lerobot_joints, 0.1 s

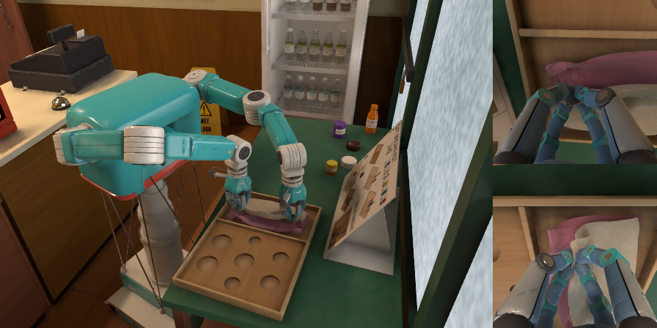R joints 111 25 -102 89 111 -65 20, 440 -6 53, 0 -1 -100, 54 84 0, 1, tips 0 -8 125, 10 0 121, 0 7 124, -10 0 123. L joints 96 14 -83 39 -83 80 -78, 611 40 53, 8 -3 -100, -53 -85 -1, 3, tips 0 7 124, 7 0 124, 0 -9 125, -10 0 123. Torso joints 349. Base. Camera 1019 -758 841, -49 68 -55, 82 57 -3
{"right_j1.pos": 111.4, "right_j2.pos": 25.3, "right_j3.pos": -101.8, "right_j4.pos": 88.7, "right_j5.pos": 111.4, "right_j6.pos": -65.1, "right_j7.pos": 20.3, "right_grip.pos": 1, "right_thumb_x.pos": 0.0, "right_thumb_y.pos": -7.8, "right_thumb_z.pos": 124.9, "right_index_x.pos": 9.9, "right_index_y.pos": 0.0, "right_index_z.pos": 121.3, "right_middle_x.pos": 0.0, "right_middle_y.pos": 6.9, "right_middle_z.pos": 123.9, "right_ring_x.pos": -9.8, "right_ring_y.pos": 0.0, "right_ring_z.pos": 122.7, "left_j1.pos": 96.2, "left_j2.pos": 14.4, "left_j3.pos": -82.6, "left_j4.pos": 39.2, "left_j5.pos": -83.2, "left_j6.pos": 80.2, "left_j7.pos": -78.5, "left_grip.pos": 3, "left_thumb_x.pos": 0.0, "left_thumb_y.pos": 7.4, "left_thumb_z.pos": 123.9, "left_index_x.pos": 7.3, "left_index_y.pos": 0.0, "left_index_z.pos": 123.6, "left_middle_x.pos": 0.0, "left_middle_y.pos": -9.3, "left_middle_z.pos": 124.5, "left_ring_x.pos": -10.0, "left_ring_y.pos": 0.0, "left_ring_z.pos": 123.1, "t1.pos": 349.2, "forward.pos": 0.0, "left.pos": 0.0, "turn_left.pos": 0.0}

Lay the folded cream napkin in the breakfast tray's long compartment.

{"right_j1.pos": 110.1, "right_j2.pos": 26.4, "right_j3.pos": -102.8, "right_j4.pos": 89.9, "right_j5.pos": 110.0, "right_j6.pos": -64.0, "right_j7.pos": 20.2, "right_grip.pos": 0, "right_thumb_x.pos": 0.0, "right_thumb_y.pos": 9.2, "right_thumb_z.pos": 114.9, "right_index_x.pos": -3.4, "right_index_y.pos": 0.0, "right_index_z.pos": 113.2, "right_middle_x.pos": 0.0, "right_middle_y.pos": -13.2, "right_middle_z.pos": 111.3, "right_ring_x.pos": 6.2, "right_ring_y.pos": 0.0, "right_ring_z.pos": 112.4, "left_j1.pos": 95.6, "left_j2.pos": 11.4, "left_j3.pos": -82.7, "left_j4.pos": 35.0, "left_j5.pos": -83.5, "left_j6.pos": 79.0, "left_j7.pos": -79.8, "left_grip.pos": 0, "left_thumb_x.pos": 0.0, "left_thumb_y.pos": -6.0, "left_thumb_z.pos": 115.8, "left_index_x.pos": -10.7, "left_index_y.pos": 0.0, "left_index_z.pos": 112.6, "left_middle_x.pos": 0.0, "left_middle_y.pos": 10.8, "left_middle_z.pos": 112.2, "left_ring_x.pos": 6.3, "left_ring_y.pos": 0.0, "left_ring_z.pos": 113.7, "t1.pos": 349.3, "forward.pos": -0.1, "left.pos": 0.0, "turn_left.pos": 0.0}
